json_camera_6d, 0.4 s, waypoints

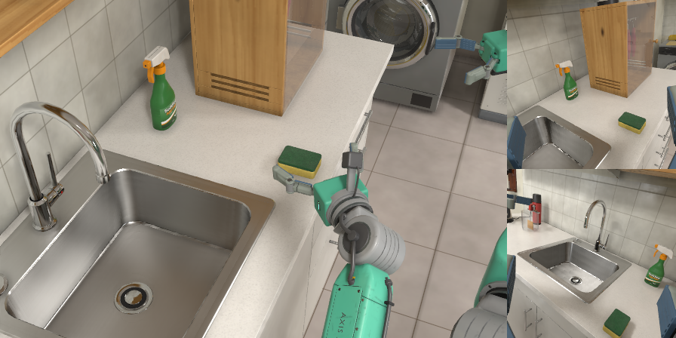R 387 -214 1273, -97 20 -12, -22 -63 74, 116. L 102 -17 1081, -31 -59 75, 95 -28 17, 116. Base. Camera 1983, 0 -74 -68
{"right": {"position": [0.387, -0.214, 1.273], "rotation": [-0.075, -0.749, -0.658, -0.219, -0.631, 0.744], "gripper": 0.116}, "left": {"position": [0.102, -0.017, 1.081], "rotation": [-0.107, -0.758, -0.643, 0.945, -0.279, 0.171], "gripper": 0.116}, "base": [0.000, 0.000, 0.000]}

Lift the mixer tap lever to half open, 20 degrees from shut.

{"right": {"position": [0.388, -0.215, 1.274], "rotation": [-0.074, -0.750, -0.658, -0.220, -0.631, 0.744], "gripper": 0.116}, "left": {"position": [0.103, -0.018, 1.081], "rotation": [-0.107, -0.758, -0.643, 0.945, -0.278, 0.171], "gripper": 0.116}, "base": [0.087, -0.007, -0.185]}
